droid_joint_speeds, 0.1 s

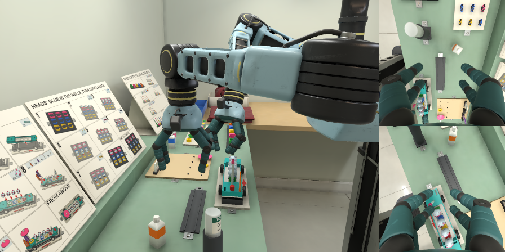R joints 122 17 -119 120 -86 39 -58, 375 64 167, 17 38 -91, 93 -36 3, 31, tips 18 -24 132, 19 23 131, -19 23 132, -19 -23 131. L joints 103 61 -98 109 -82 92 48, 453 259 201, 0 0 -100, 100 2 0, 69, tips 19 43 131, 19 -43 131, -19 -43 131, -19 43 131. Torso joints 668. Base. Camera 345 814 450, 16 -95 -28, -99 -16 -1

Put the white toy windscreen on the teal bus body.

[0.00, 0.12, -0.20, -0.36, 0.12, 0.09, 0.12, 0.51, 0.000, 0.000, 0.000, 0.000, 0.000, 0.000, 0.000, 0.000, 0.000, 0.000, 0.000, 0.000, 0.00, 0.00, 0.00, 0.00, 0.00, 0.00, 0.00, 0.38, 0.000, 0.000, 0.000, 0.000, 0.000, 0.000, 0.000, 0.000, 0.000, 0.000, 0.000, 0.000, 0.000, 0.000, 0.000, 0.00]
